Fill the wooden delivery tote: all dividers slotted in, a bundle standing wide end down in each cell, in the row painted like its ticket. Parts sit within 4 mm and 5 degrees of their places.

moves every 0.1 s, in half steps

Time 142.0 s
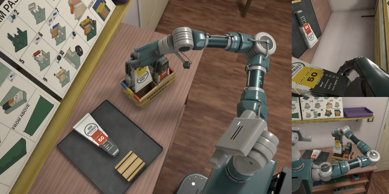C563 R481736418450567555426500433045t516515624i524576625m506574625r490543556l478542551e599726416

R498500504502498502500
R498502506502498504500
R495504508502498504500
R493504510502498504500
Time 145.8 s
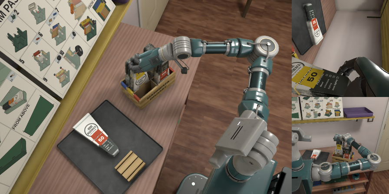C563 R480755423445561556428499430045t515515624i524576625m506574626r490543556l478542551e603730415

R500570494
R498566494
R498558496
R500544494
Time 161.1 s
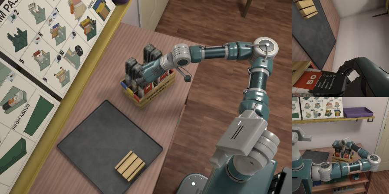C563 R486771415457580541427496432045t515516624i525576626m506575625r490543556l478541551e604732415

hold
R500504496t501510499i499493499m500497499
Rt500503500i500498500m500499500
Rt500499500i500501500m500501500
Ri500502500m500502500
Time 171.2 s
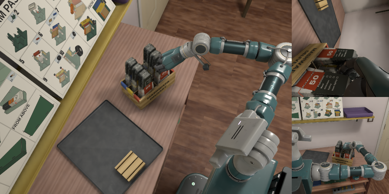C563 R508772433458577548425501434046t515514624i524576626m506575625r490540559l479540553e622730406

hold
R500494498
R502496498502500500500t500512499m500494499r499501499l500501499
R502498498
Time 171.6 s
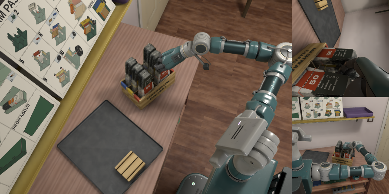C563 R508771433458577549425501434046t515514624i524576626m506575625r490542557l478541552e622730406

R500502496
R500504496r500502499l500501499
R500504496
hold
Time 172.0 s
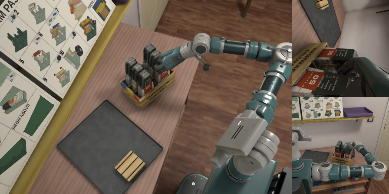C563 R508772433458576549425501434046t515514624i524576626m506574626r490543556l478542551e622730406

R500500496
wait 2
R500500496t500506499i500497499m500497499
Rt501500500i500501500m500500501
Rt500499500m500501500
Rt500499500i500502500m500502500
Rt500498500i500502500m500503499
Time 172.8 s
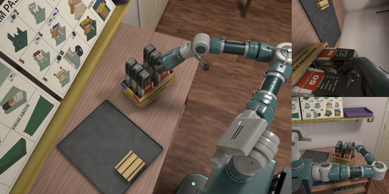C563 R508773433458576549425501434050t514512624i524577625m506576626r490543556l478542551e622730406

R500496496t500498500i500503500m500503500
R500480496t500493500i500509500m500510500r500498503l500498503
R500458496t500490500i500512500m500513500r500499503l500499503
R500430498t501493500r500498506l501498506
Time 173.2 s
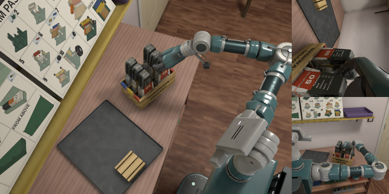C563 R508767433458576549425501434069t514504625i524588626m506588626r490542558l478541553e622730406

R506414496r500499504l501499503
R533420484e521502487
R564438472r500500502l500500502e550506468
R591460462t500501500r500500502
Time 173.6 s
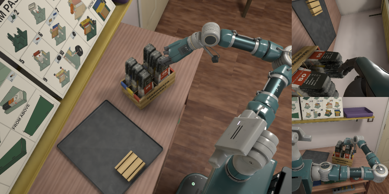C563 R516753430458576549425501434073t515502624i524590626m506591625r490541563l478540557e627730403

R601476459r500500502
R599486459r500500502l500500502
R591488462500500498500
R570492471r500500502e553516438
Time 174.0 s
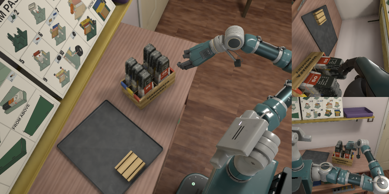C563 R536750422458576549425502434073t515503624i524591626m506591625r490541565l478540559e643731388

R550496479r500499501l501499501e533514456
R523498490r500499501e516512479
Rl501500500e507502492
hold
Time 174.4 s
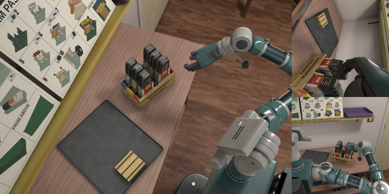C563 R541749420458576549425502434073t515503624i524591626m506591625r490540566l479539560e647734383

hold
hold
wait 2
R498500500
hold
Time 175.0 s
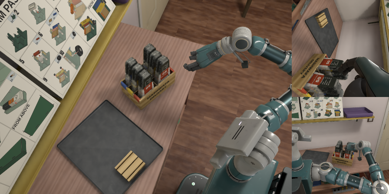C563 R540750420458577549425502434073t515503624i524591626m506591625r490540566l479539559e647733383

hold
hold
hold
hold
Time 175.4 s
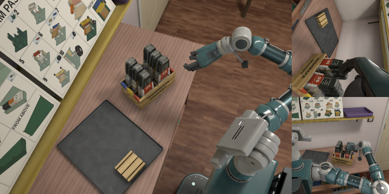C563 R540750420458577549425502434073t515503624i524591626m506591625r490540566l479539559e647733383

hold
hold
hold
hold
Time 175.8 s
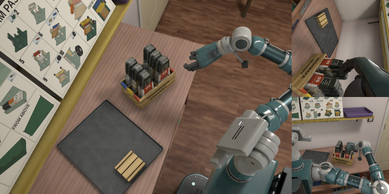C563 R540750420458577549425502434073t515503624i524591626m506591625r490540566l479539559e647733383

done
